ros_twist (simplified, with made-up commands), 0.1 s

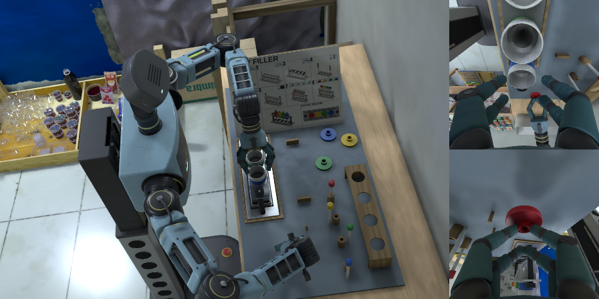R 394 -225 86, -13 51 -85, -97 -25 0, 16, tips 18 -16 130, 19 16 130, -19 7 127, -19 -6 127. L 331 21 208, 0 -36 -93, 100 1 0, 53, tips 19 34 131, 19 -35 131, -19 -34 131, -19 34 131. Base. Camera 335 -988 1601, -6 62 -79, 99 -8 -14

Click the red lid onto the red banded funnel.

right_twist: {linear: {x: 0.002, y: 0.010, z: 0.204}, angular: {x: 0.00, y: 0.00, z: 0.00}}
right_gripper: {position: 0.001}
right_thumb: {thumb_x: 0.000, thumb_y: 0.026, thumb_z: -0.007}
right_index: {index_x: 0.000, index_y: -0.029, index_z: -0.020}
right_middle: {middle_x: 0.000, middle_y: -0.036, middle_z: -0.016}
right_ring: {ring_x: 0.000, ring_y: 0.023, ring_z: -0.017}
left_twist: {linear: {x: 0.168, y: 0.090, z: -0.008}, angular: {x: 0.00, y: -0.04, z: 0.45}}
left_gripper: {position: 0.039}
left_thumb: {thumb_x: 0.000, thumb_y: -0.104, thumb_z: 0.001}
left_index: {index_x: 0.000, index_y: 0.109, index_z: 0.001}
left_middle: {middle_x: 0.000, middle_y: 0.112, middle_z: 0.000}
left_ring: {ring_x: 0.000, ring_y: -0.110, ring_z: 0.000}
cmd_vel: {linear: {x: 0.000, y: 0.000}, angular: {z: 0.00}}
